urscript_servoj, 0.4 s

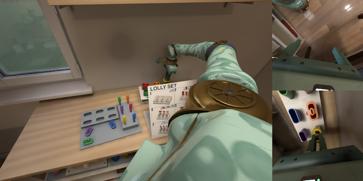R joints 90 91 -108 60 -101 83 -99, 294 -722 943, 1 1 -100, 68 -74 0, 11. L joints 10 71 -38 105 83 -78 51, 323 430 799, 0 0 -100, 0 100 0, 110. Torso joints 374. Base. Head -54 43. Camera 102 -68 1417, 43 -60 -68, -81 -58 0
servoj([1.5729, 1.5816, -1.8791, 1.0541, -1.7686, 1.4532, -1.7314]) # right
rq_move(230) # right
servoj([0.1714, 1.2402, -0.6558, 1.8340, 1.4428, -1.3554, 0.8834]) # left
rq_move(0) # left
set_torso([0.374])
set_base([0.000, 0.000, 0.0000])
set_head([-0.9464, 0.7457])

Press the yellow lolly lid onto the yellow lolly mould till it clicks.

servoj([1.5498, 1.5739, -1.8967, 1.0298, -1.7255, 1.4132, -1.7416]) # right
rq_move(255) # right
set_base([0.000, 0.000, -0.0003])
set_head([-0.9452, 0.7460])
